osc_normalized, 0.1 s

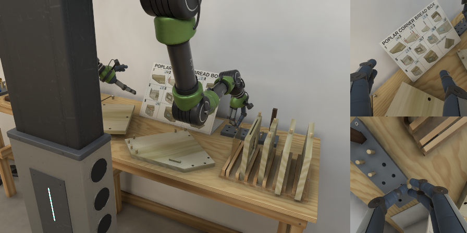R 622 -299 69, 0 -1 -100, -86 51 0, 0, tips 0 -9 145, 12 10 147, -12 4 145. L 501 206 233, 86 -33 -40, -50 -67 -54, 126, tips 0 75 145, 12 -74 147, -12 -74 147. Base. Camera -595 -559 654, 82 39 -42, 44 -90 2

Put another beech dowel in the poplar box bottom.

[-0.070, 0.137, -0.003, 0.000, 0.002, 0.064, 1.00, 0.000, 0.000, 0.000, 0.000, 0.000, 0.000, 0.000, 0.000, 0.000, -0.002, 0.002, 0.000, 0.000, 0.000, 0.000, -1.00, 0.000, 0.000, 0.000, 0.000, 0.000, 0.000, 0.000, 0.000, 0.000, 0.000, 0.000, 0.000]
